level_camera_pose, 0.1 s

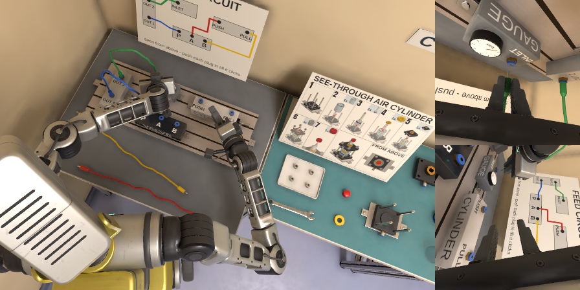R 54 1026 434, -43 27 86, -27 -95 16, 33. L -146 1084 592, -12 67 74, -99 0 -16, 12. Base. Camera 1182, 6 95 30, 100 -6 0
R514756359457527586473405516033 L464771398488567574401500484012 B500500500

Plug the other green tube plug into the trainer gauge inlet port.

R514756358 L463773398487567573401499484000
